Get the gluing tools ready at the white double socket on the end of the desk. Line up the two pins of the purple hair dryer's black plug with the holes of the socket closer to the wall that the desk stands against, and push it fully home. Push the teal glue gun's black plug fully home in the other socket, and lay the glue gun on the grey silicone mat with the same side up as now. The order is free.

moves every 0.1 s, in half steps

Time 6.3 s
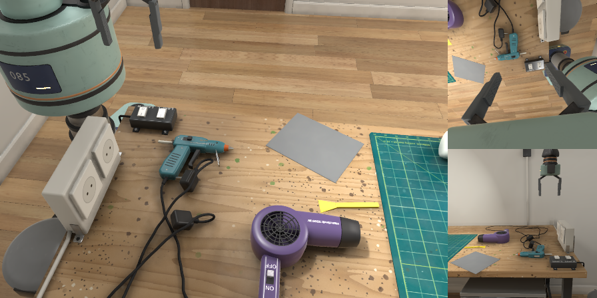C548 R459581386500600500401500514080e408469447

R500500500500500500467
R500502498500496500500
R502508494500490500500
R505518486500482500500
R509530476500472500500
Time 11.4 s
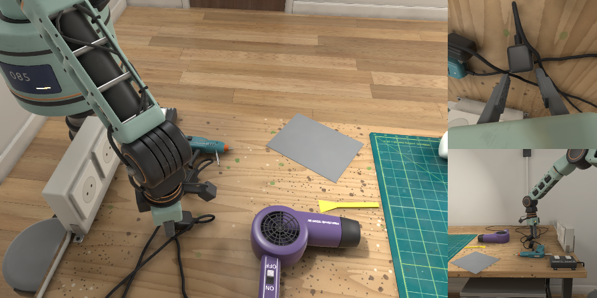C548 R469652340492599511525513404043e422536388

hold
hold
hold
R506500502498500500500
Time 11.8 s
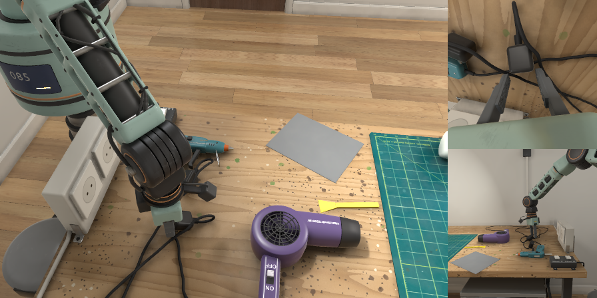C548 R469652340492599511525513404043e422536388

R514502503496500500500
R520504503494500498500
R522506503492500498500
R520506501488500497500
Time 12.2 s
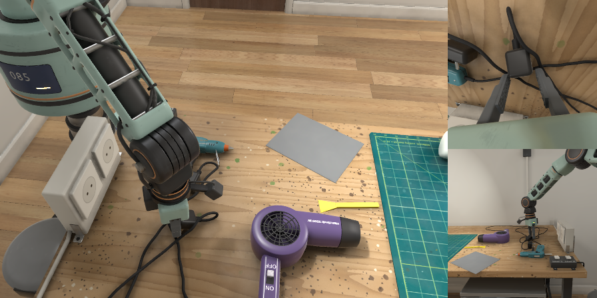C548 R473653340493599507525509404043e424536389

R516506501486498495500
R510506499486498495500
R506504500488500497500
hold
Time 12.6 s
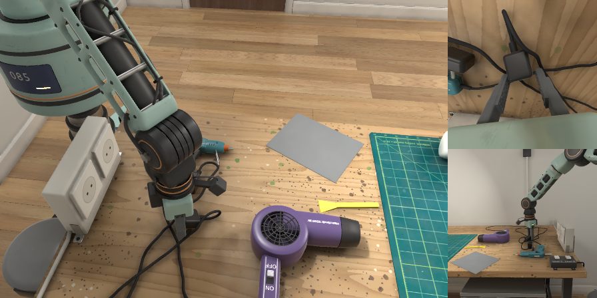C548 R475654340495600499525500403043e426533391

hold
hold
R500500500500500500460
R502500500500500500460
R500500500500500500460
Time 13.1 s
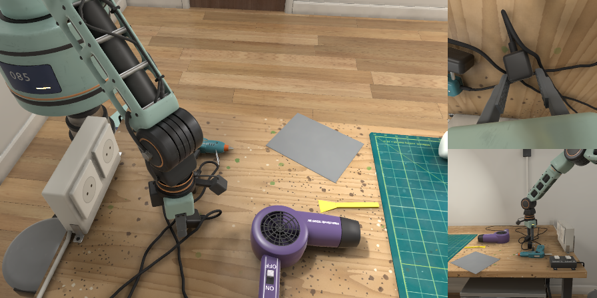C548 R475654340495600498525499403041e427533392

R500498500500500500460
hold
R500498500
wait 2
R500500502500498500510
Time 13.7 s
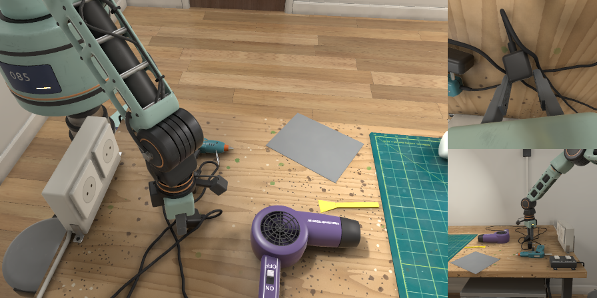C548 R475654340495600498525499403035e427533392

R500500502500500500508
hold
R500498500
hold
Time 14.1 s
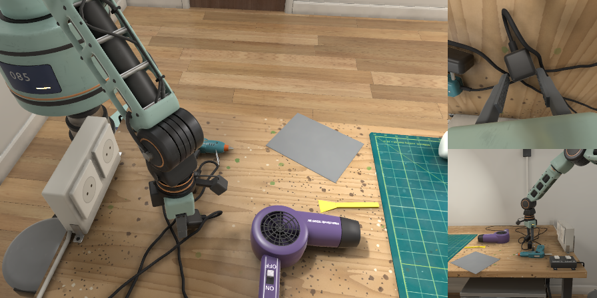C548 R475654340495600498525499403044e427533392

hold
R500494500
R500484500
R502470502500498500500
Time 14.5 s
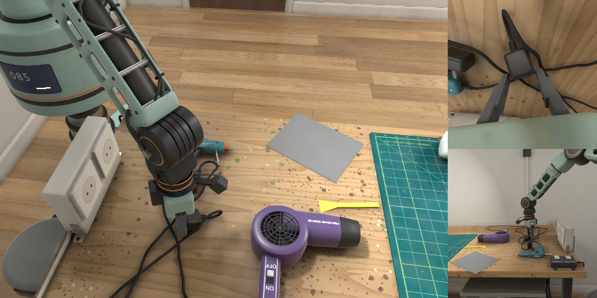C548 R475653340495600498525499403043e427532392

R504460504500496500500
R512462505502492500500
R522474507502484500500
R524486509504480500500
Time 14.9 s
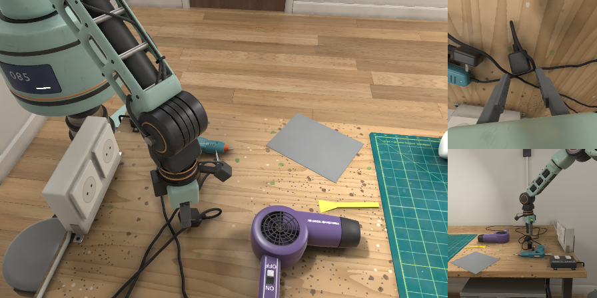C548 R478647341496600498532500405043e426528393

R523494509502482500500
R512496505502490500500
R506498504
R502500500500498500500
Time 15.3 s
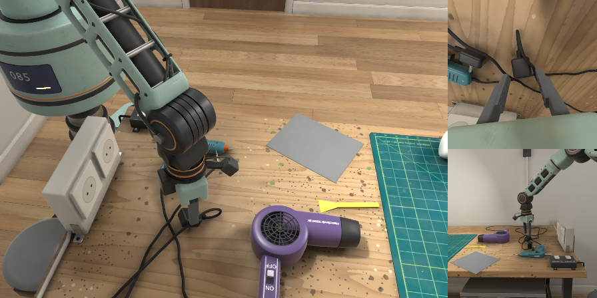C548 R480646342496600499538501407043e427529393

hold
hold
R500498500
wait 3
R496504502498502502497
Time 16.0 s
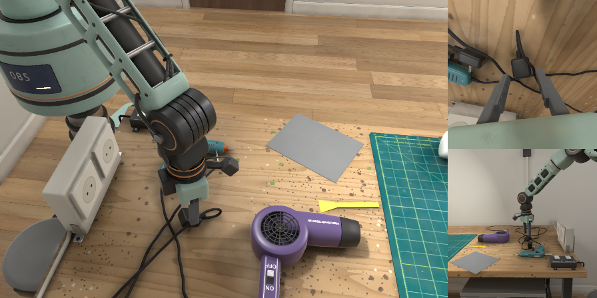C548 R480646342496600499538501408043e427529393

R494508502
R494516502498502504500
R496522500498502502500
R498526502
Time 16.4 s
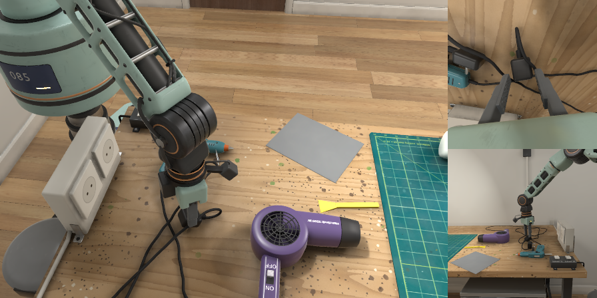C548 R479650342494600498537500407040e428531394

R498526500
R498526500
R498524500
R498518502
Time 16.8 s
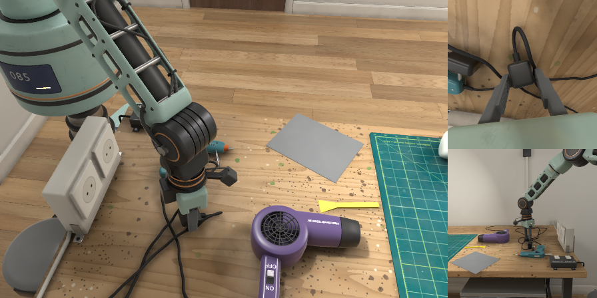C548 R479654342494600498537500407041e429533393

hold
hold
R500502502500500500490
R500502500500500500460
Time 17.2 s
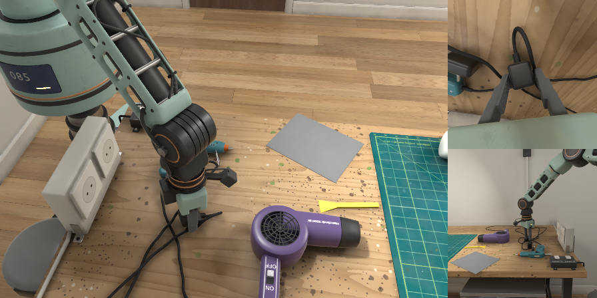C548 R479654342494600497537500407041e429534393

hold
hold
hold
hold
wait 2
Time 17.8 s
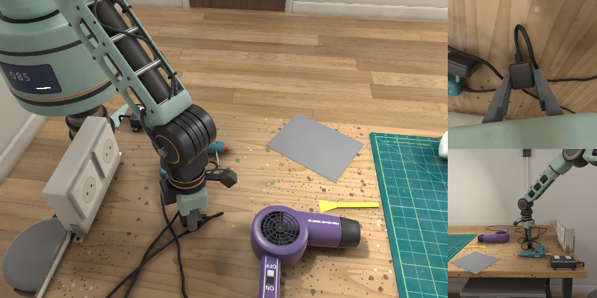C548 R479654342494600498537500407035e429534393

R498484502
R498466502500500502500
R492444500499504512500
R486434501499510522500
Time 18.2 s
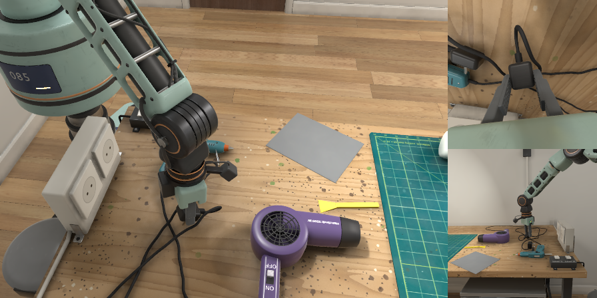C548 R478648342490599497535501407035e429531394

R480436501498514530500
R476444501496516534500
R470452504496516538500
R466460506496518538500
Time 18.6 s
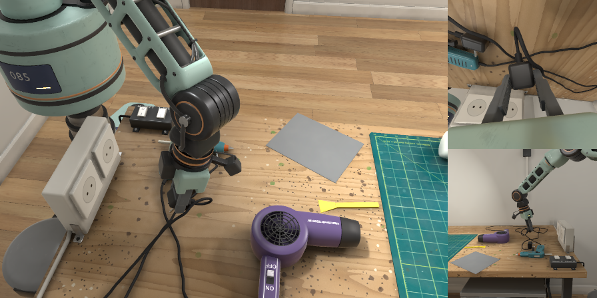C548 R473638342468595498525506403035e435529399

R460468506496518538500
R454474504496516538500
R450484507496516538500
R446490509494516538500
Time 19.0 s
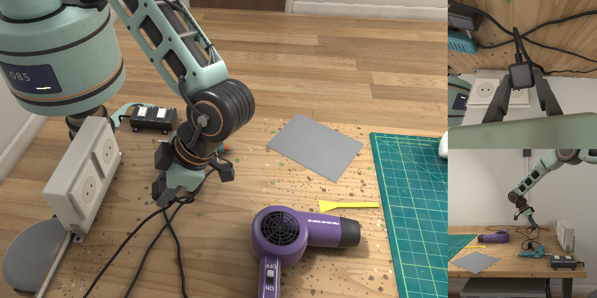C548 R465634343447584500512508401035e440534402

R443492511494518538500
R443492511496518538500
R444492509496516538500
R444494509496516538500
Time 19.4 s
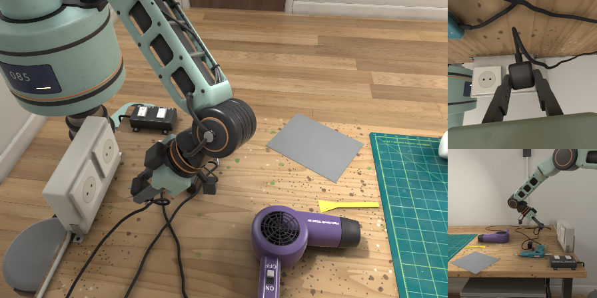C548 R454632345428569504500506400035e444541403

R445496511496516538500
R447500511496516536500
R452510511496516534500
R456518510496514530500
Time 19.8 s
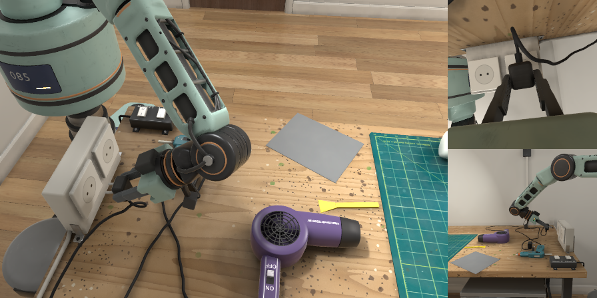C548 R445633347415551511488502401035e445551402

R460522508
R466520506
R478512503500500502500
hold
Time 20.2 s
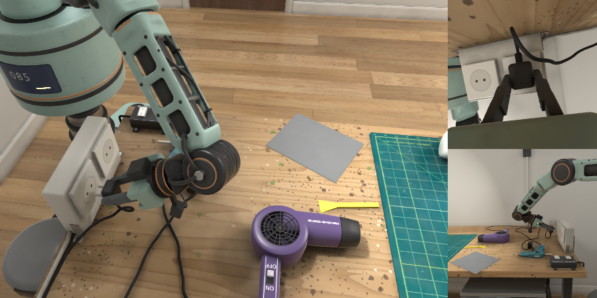C548 R439637348412546513486501401035e445555402

R500502500
hold
hold
hold
R492498504
